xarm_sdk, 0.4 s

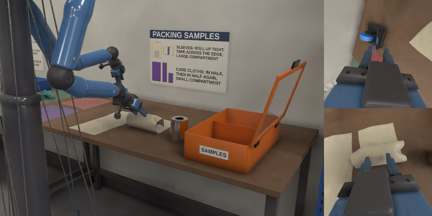R 389 -219 97, 77 0 -64, -1 -100 0, 46. L 654 136 180, 53 21 -82, -76 -30 -57, 34. Base. Camera -868 -1178 560, 80 53 -27, 55 -83 0
right.set_servo_cartesian([389.0, -219.1, 97.0, -179.6, -50.0, -0.6])
right.set_gripper_position(416)
left.set_servo_cartesian([653.7, 135.6, 180.4, -145.1, 0.0, -68.4])
left.set_gripper_position(308)
base.move(0.0, 0.0, 0.0)

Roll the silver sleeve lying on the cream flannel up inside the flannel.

right.set_servo_cartesian([402.4, -218.6, 87.9, -179.6, -49.9, -0.7])
left.set_servo_cartesian([653.6, 135.9, 180.5, -145.1, 0.0, -68.3])
base.move(-0.1, 0.1, 0.0)
